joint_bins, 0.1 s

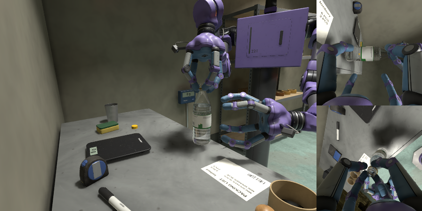R joints 54 -8 73 46 -135 -87, 787 -173 1086, 34 4 -94, -74 63 -24, 26, tips 0 -20 174, 24 -4 177, -4 25 177, -16 0 173. L joints 39 -8 45 109 -83 152, 755 -97 978, 25 -97 0, 68 17 71, 128, tips 0 74 179, 73 0 179, 0 -74 179, -73 0 179. Camera 1354 6 1173, -82 -52 -24, -52 85 -5

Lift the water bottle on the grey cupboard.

128 128 128 128 128 128 12 128 128 128 128 128 128 128 127 128 128 128 128 128 128 128 128 128 128 168 128 128 128 128 128 128 128 128 128 128 128 128
